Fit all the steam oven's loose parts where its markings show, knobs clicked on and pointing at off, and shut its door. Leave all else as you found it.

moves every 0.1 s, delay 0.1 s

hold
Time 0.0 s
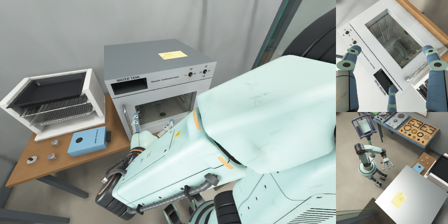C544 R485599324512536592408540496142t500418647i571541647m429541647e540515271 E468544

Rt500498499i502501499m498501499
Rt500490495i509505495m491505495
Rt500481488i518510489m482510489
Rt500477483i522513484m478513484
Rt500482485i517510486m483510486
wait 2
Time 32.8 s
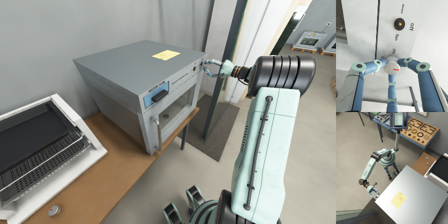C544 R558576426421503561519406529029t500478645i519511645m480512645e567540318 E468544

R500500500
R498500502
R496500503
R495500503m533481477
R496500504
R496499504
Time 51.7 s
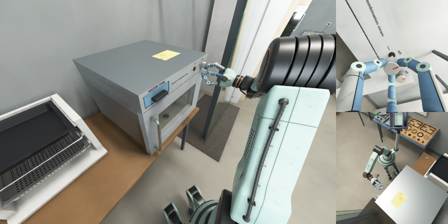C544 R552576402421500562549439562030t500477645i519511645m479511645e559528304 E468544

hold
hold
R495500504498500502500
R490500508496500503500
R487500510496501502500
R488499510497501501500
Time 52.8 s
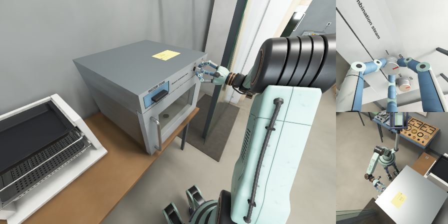C544 R545576407421501562551445566030t500477645i519511645m479511645e557528305 E468544

R500500500i468481476m534479474
Rt499528484
R498500501
R496500503t499528484i469481477m533479475
R496500504
R496499504
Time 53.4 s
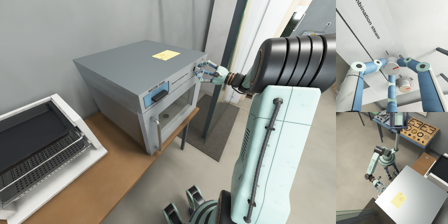C544 R544576408421501562551445566029t500477645i519510645m480512645e556529306 E468544

R495499503
R495500503
R496500504
R494499505
R492499506
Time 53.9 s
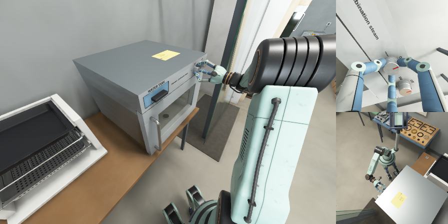C544 R542576410421501562551445566029t500477645i519510644m480511645e556529307 E468544

R491500508t499529483i468481476m534478474
R489500509t500530483i466481474m536480472
R487500510t500532481i464481472m538479470
R486499511t500533480i463480470m539478468
R485499512t500534479i462479469m540477467
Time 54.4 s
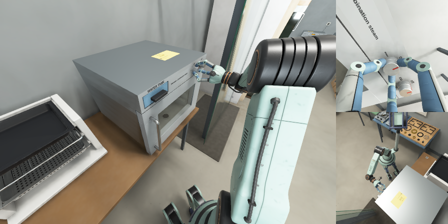C544 R541576411421501562551445566029t500477645i519510644m480511645e555529308 E468544

R497501503500500500500t500535478i461479467m541477465
hold
hold
R495500504
hold
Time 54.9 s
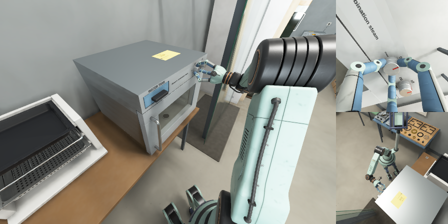C544 R542576410421501562551445566029t500477644i519510644m480511645e556529307 E468544

hold
R497499502
R499499500
R501500499
R502500498
hold
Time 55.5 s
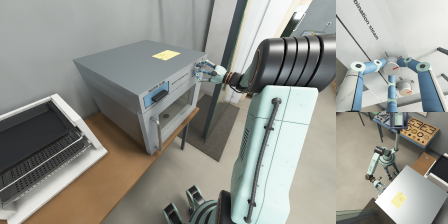C544 R542576410422501562551445566029t500477644i519510644m480511645e556529306 E468544

R502499498
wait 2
R502500498t500519491i477487487m524486486
R501500499t500501500i499500500m501500500
Rt500498500i501501500m499501500
Rt500496500i503502500m497502500
R505500496t500489500i510506500m491505500
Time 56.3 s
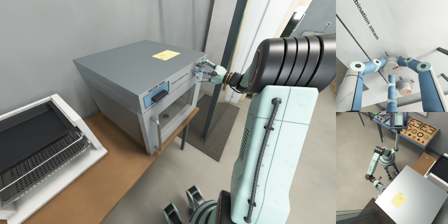C544 R542576409422501562551445566034t500475645i521512645m478513646e556529306 E468544

R510500492t500481501i517510501m485509500
R515500487t500486501i514508501m487508501
R518500485t500493501i508505501m492505501
R518500485
R516501487
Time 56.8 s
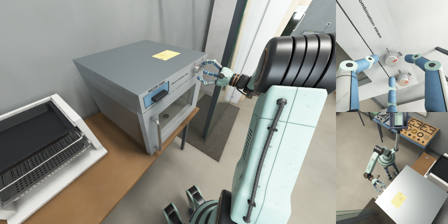C544 R549576404422501562551445566067t500458646i536520646m464521646e558528304 E468544

R509500493
R503500498
R500500500
hold
R500500499t500505500i496498500m504497500
R503500491
R507500481t500505500i496498500m504497500
